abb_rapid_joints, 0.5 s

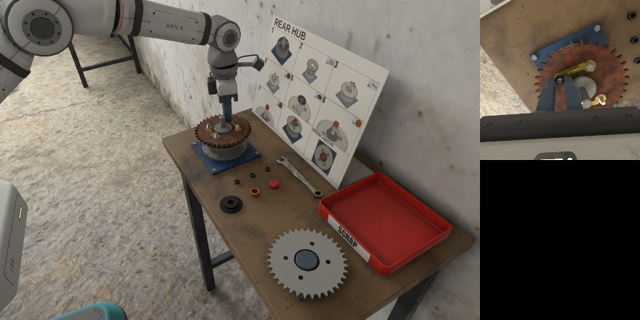R joints -13 50 62 0 67 24, 728 159 97, -1 0 -100, -19 -98 0, 13. Torso joints 483. Base. Camera 498 -594 605, 25 72 -65, 93 -36 -4
MoveAbsJ [-13.3,50.5,62.3,0.2,67.5,24.5], vmax, fine, tool0;
g_MoveTo 13.5;
Set_torso [482.6];
Set_base [0.0,0.0,0.0];

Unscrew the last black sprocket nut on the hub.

MoveAbsJ [-13.6,50.7,61.9,-0.1,67.5,55.9], vmax, fine, tool0;
g_MoveTo 28.5;
Set_base [-0.1,0.0,0.0];
